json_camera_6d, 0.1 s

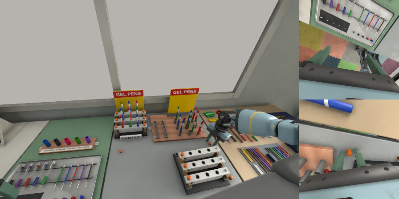R 385 272 719, -18 85 49, 51 51 -69, 32. L -447 280 313, -1 81 59, 96 -16 22, 110. Base. Head -16 36. Camera 647, 0 -81 -59
{"right": {"position": [0.385, 0.272, 0.719], "rotation": [0.842, -0.123, 0.525, 0.507, 0.513, -0.693], "gripper": 0.032}, "left": {"position": [-0.447, 0.280, 0.313], "rotation": [-0.274, -0.572, 0.773, 0.962, -0.157, 0.224], "gripper": 0.110}, "base": [0.000, 0.000, 0.000], "head": [-0.278, 0.630]}

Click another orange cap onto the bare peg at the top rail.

{"right": {"position": [0.385, 0.272, 0.719], "rotation": [0.842, -0.124, 0.525, 0.507, 0.513, -0.692], "gripper": 0.000}, "left": {"position": [-0.447, 0.280, 0.313], "rotation": [-0.274, -0.572, 0.773, 0.962, -0.157, 0.224], "gripper": 0.110}, "base": [0.000, 0.000, 0.000], "head": [-0.279, 0.631]}
